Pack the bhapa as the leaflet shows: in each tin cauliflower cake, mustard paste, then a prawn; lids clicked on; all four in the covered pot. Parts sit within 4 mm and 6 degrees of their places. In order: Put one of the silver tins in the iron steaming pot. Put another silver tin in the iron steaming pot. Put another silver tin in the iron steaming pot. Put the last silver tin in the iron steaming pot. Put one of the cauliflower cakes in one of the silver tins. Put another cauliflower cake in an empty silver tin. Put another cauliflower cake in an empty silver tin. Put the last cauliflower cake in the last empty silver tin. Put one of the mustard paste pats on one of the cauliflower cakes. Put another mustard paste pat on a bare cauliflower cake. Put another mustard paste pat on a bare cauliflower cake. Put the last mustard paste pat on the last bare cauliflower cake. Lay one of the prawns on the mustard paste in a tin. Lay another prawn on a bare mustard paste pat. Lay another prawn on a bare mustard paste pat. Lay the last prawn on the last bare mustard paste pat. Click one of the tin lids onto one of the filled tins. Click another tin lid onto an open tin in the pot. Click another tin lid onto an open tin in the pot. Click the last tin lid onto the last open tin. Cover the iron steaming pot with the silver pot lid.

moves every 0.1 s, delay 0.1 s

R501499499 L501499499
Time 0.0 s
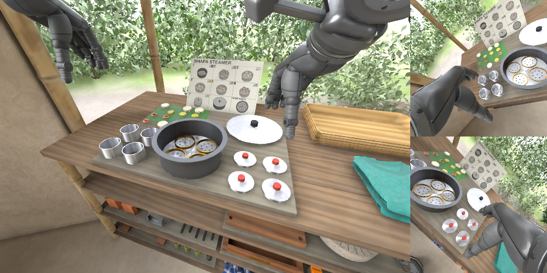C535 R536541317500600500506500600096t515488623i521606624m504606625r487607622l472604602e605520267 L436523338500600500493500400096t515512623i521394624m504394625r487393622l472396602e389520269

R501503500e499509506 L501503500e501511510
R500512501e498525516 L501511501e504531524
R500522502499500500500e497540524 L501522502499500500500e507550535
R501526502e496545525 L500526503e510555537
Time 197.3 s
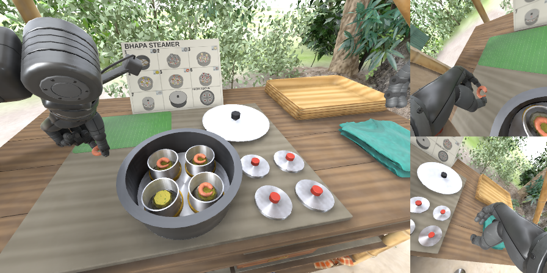C539 R586537306500600499506501600033t515523624i523571625m507571625r490540566l479539559e629538240 L444563310499600501582501442016t516475624i515431626m506457571r490459563l479461557e393509262

L552498470499515499500
L553499470499515499500
L551499471499514499500
L547500473499513499500
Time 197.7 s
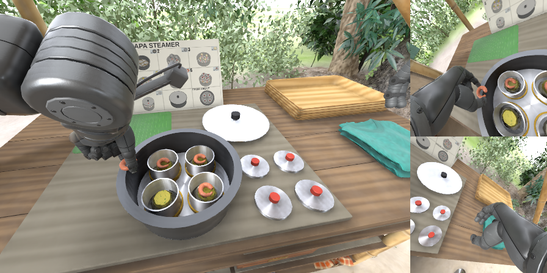C539 R586537306500600499506501600033t515523624i523571625m507571625r490540566l479539559e629538240 L465563298499600500568500427016t516475624i515431626m506457571r490459563l479461557e406502266

L536499479500510499500
L525500485500507499500e520490502
L512499492500504499500
hold
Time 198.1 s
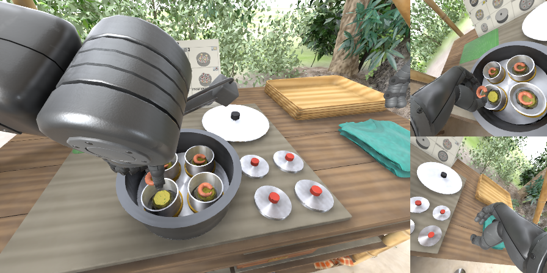C539 R586537307500600499506501600033t515523624i523571625m507571625r490540566l479539559e629538240 L476563292500600500560500420016t516475624i515431626m506457571r490459563l479461557e414498267

hold
hold
hold
hold
hold
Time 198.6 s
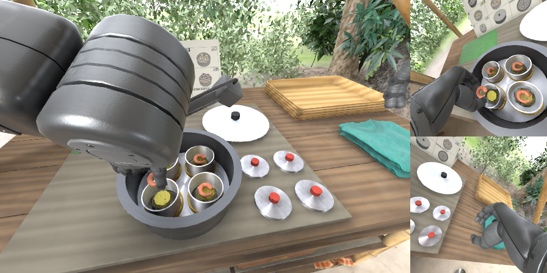C539 R586537307500600499506501600033t515523624i523571625m507571625r490540566l479539559e629538240 L476563292500600500560500420016t516475624i515431626m506457571r490459563l479461557e414498267

hold
L498500499
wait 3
L499509499500499500500
L499519498500498500500
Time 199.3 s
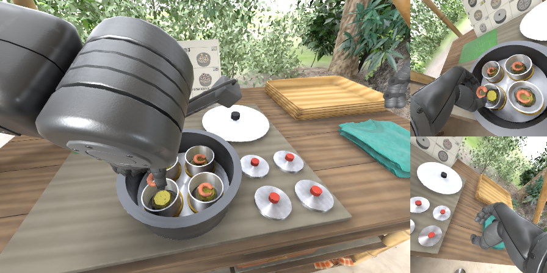C539 R586537307500600499506501600033t515523624i523571625m507571625r490540566l479539559e629538240 L476563292500600500560500420016t516475624i515431626m506457571r490459563l479461557e414498267

L499526498500498500500
L499526499
L499522499500499500500
L498515499
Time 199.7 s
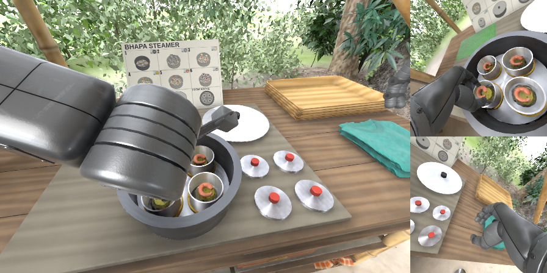C539 R586537307500600499506501600033t515523624i523571625m507571625r490540566l479539559e629538240 L476575292500600499562500422016t516475624i515431626m506457571r490459563l479461557e417501272

L499507499
hold
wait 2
Lt500498500i500503500
Lt501500500i500501500
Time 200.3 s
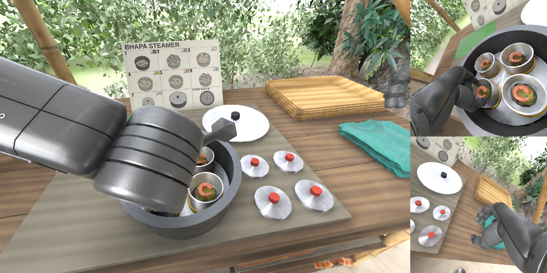C539 R586537307500600499506501600033t515523624i523571625m507571625r490540566l479539559e629538240 L476577292500600500562500422016t516475625i515431626m506457571r490459563l479461557e418502273

Lt500501500i500499500
Lt500501500i500498500
Lt500502500i500498500
Lt500503500i500497500
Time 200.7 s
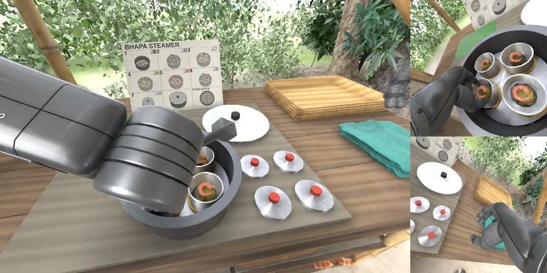C539 R586537307500600499506501600033t515523624i523571625m507571625r490540566l479539559e629538240 L476577292500600500562500422019t516477625i515429626m506457571r490459563l479461557e418502273

Li500496500m500500501r500500501l500500501
Li500498499m500500502
hold
Lt499502500
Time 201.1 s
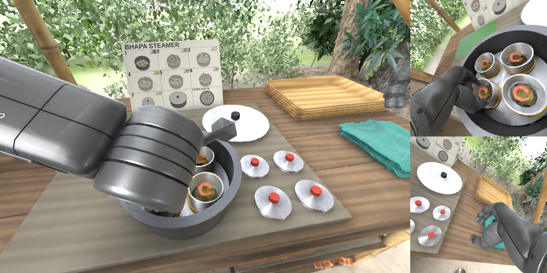C539 R586537307500600499506501600033t515523624i523571625m507571625r490540566l479539559e629538240 L476577292500600500562500422022t516479625i515426626m506457573r490459564l478461558e418502273

hold
hold
hold
R489506502500499500500 L499485499500502500500
R477514505500497500500 L497471499500505500500
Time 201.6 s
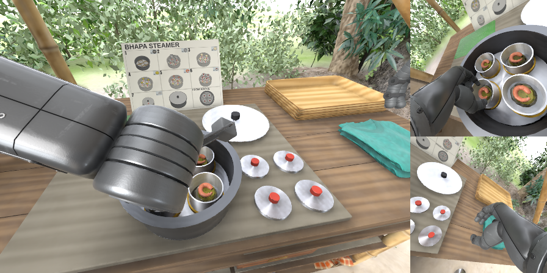C539 R586537307500600499506501600033t515523624i523571625m507571625r490540566l479539559e629538241 L476576292500600499562500422023t515480625i515426625m506457573r490459564l478461558e417501273

R464523509500496500500 L490461502500508500500r500500501e475495479
R457527511500495500500e493501517 L480461505500510500500t500499500m500500501l501500501e465501477
R454531513500495500500 L466467510500512500500i500501500r500501501e452513477
R453531513501494500500 L455472514501514500500r500501501l500500501e442524476
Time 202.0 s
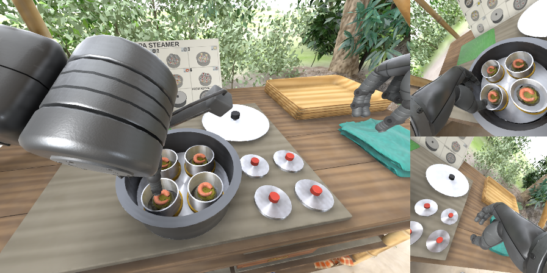C539 R572547310500600499500501600033t515523624i523571625m507571625r490540566l479539559e626538247 L471561293500600499553500415023t515480625i515426625m506457573r490459565l479461558e403502264

R453532513501494500500 L448478515500514500500l500500501e441533475
R453531512501494500500 L447479516500515500500e446537473
R453532512500495500500 L448480516500515500500e453540474
R454531512500495501500 L448480516501515500500e460545479
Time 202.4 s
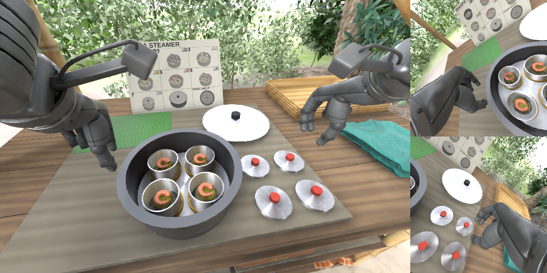C539 R554560316501600500492500600033t515523624i523571625m507571625r490540566l479539559e620539258 L451553300500600499534499406023t515479625i515426625m506457574r490460566l479461559e382516253

R455531512501495501500 L448480515501514500500
R458530512501495500500 L448480515500514501500
R470528508501496500500 L448479515500515501500
R485524504 L449480516501515501500
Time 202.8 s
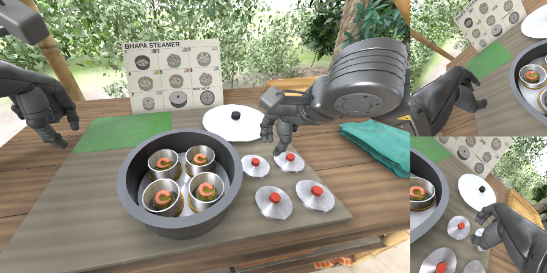C539 R537573321501600500486500599033t515523624i523571625m507571625r490540566l479539559e612542269 L430545306500600499515499401023t515479625i515426625m506457574r490460566l479461559e371531245

R496514500500499501500 L453481514501514501500
L459482512501512501500
L470486509500509501500
L480491506500506500500
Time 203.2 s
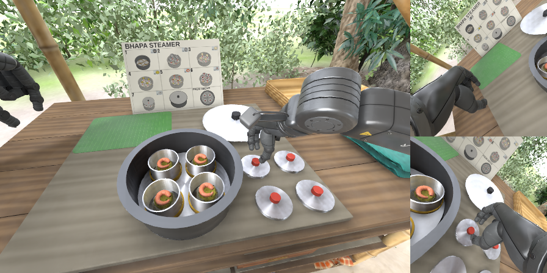C539 R534578322500600500484500599033t515523624i523571625m507571625r490540566l479539559e612544270 L414539312500600499499500400023t515479625i515426625m506457574r490460566l479461559e368536242

hold
L498498500
L501498499501500501500
hold
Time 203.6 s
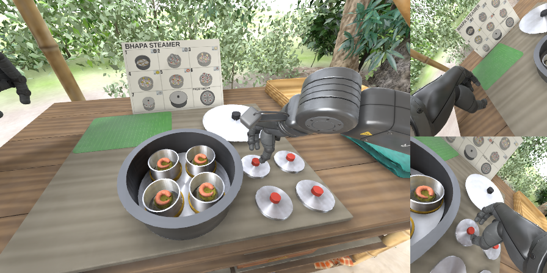C539 R534578322500600500484500599033t515523624i523571625m507571625r490540566l479539559e612544270 L408537314500600499493499400023t515479625i515426625m506457574r490460566l479461559e368537242

hold
hold
hold
L503498498e501496499
R502499500 L504498498
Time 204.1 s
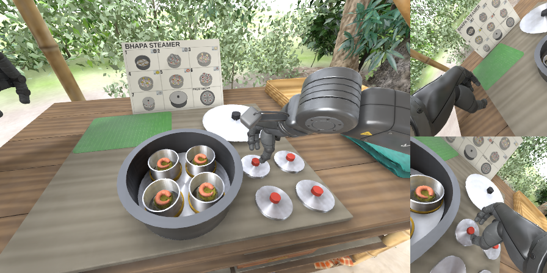C539 R534578322500600500484500599033t515523624i523571625m507571625r490540566l479539559e612544270 L408537314500600500494500400023t515479625i515426625m506457574r490460566l479461559e368537242

hold
hold
hold
R501511499501500500500
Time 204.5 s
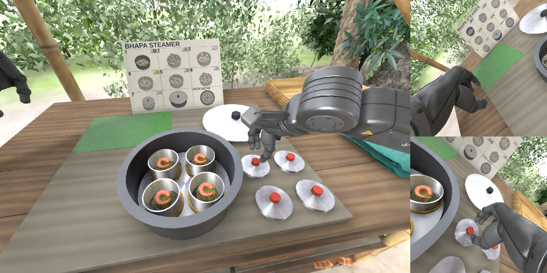C539 R535578322500600500484500599033t515523624i523571625m507571625r490540566l479539559e612544270 L409537313500600500494500400023t515479625i515426625m506457574r490460566l479461559e368536241

R502522499
R503524499
R503517500
R501509499
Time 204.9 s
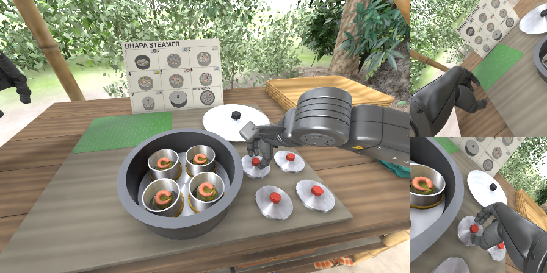C539 R535585322500600500484500599033t515523624i523571625m507571625r490540566l479539559e613548269 L409537313500600500494500400023t515479625i515426625m506457574r490460566l479461559e368536241

hold
hold
hold
Rt500504500i500496500m500496500
hold
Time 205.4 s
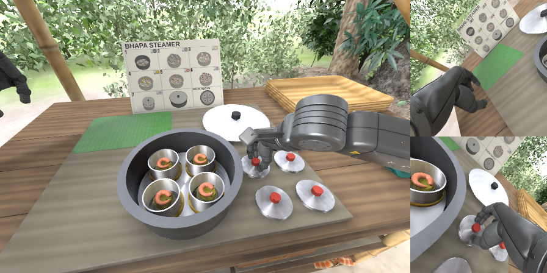C539 R535587322500600500484500599033t515523624i523571625m507571625r490540566l479539559e613549269 L409537313500600500494500400023t515479625i515426625m506457574r490460566l479461559e368536241

Rt500504500i500496500m500496500
R501499500t500504500i500496500m500496500
Ri500496500m500496500
Rt500504500i500496500m500496500
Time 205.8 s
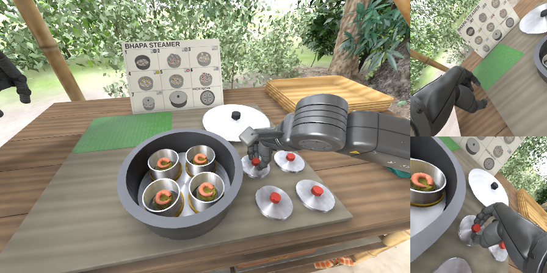C539 R535587322500600500484500599021t515528624i523564625m507564625r490540566l479539559e613549269 L409537313500600500494500400023t515479625i515426625m506457574r490460566l479461559e368536241

Rt500504500i500496500m500496500
Rt500499500i500495500m500496500
Ri500501500m500496500
Ri500501500m500496501
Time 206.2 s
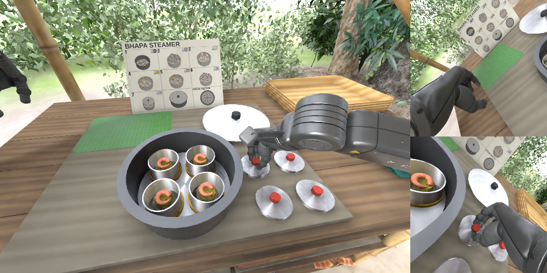C539 R535587322500600500484500599018t515528624i524562626m506559625r490540566l479539559e613549269 L409537313500600500494500400023t515479625i515426625m506457574r490460566l479461559e368536241

Rm500495500
Rm500495500
Rt500502499i500498499m500499499
Rt501510498i499495499m499497498r500500498l500500499
